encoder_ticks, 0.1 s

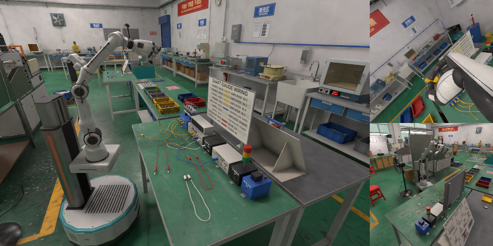R joints -21 -8 55 -16 72 56, 539 252 1463, 42 83 -37, 88 -46 -5, 0, tips 24 51 154, 27 78 157, 9 64 89, -15 61 79, -31 59 72. Torso joints 295. Base. Camera 726 -1218 1554, 2 91 -42, 100 -2 0
1815,1959,2676,1863,2871,2686,0,24,51,154,27,78,157,9,64,89,-15,61,79,-31,59,72,295,0,0,2048

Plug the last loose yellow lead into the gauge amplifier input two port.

1814,1959,2675,1862,2871,2686,0,25,64,148,29,65,150,9,64,89,-15,61,79,-30,59,72,295,0,0,2048
